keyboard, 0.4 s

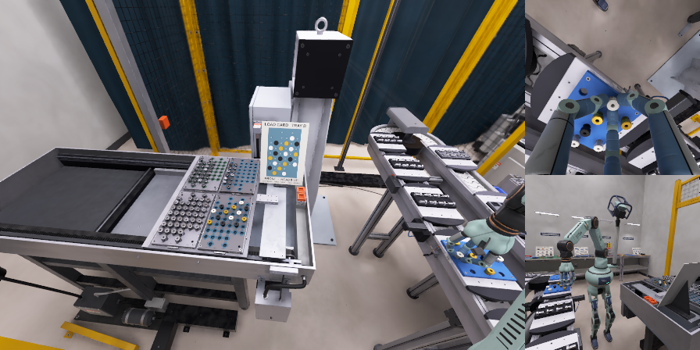R 622 584 284, 0 100 0, -7 0 100, 14, tips 0 -15 146, 14 8 146, -12 7 146. Base. Camera 626, 0 66 75, 100 0 0

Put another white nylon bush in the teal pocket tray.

> r16 x14 thumb 0 7 -4 index -8 -4 -5 middle 8 -5 -5
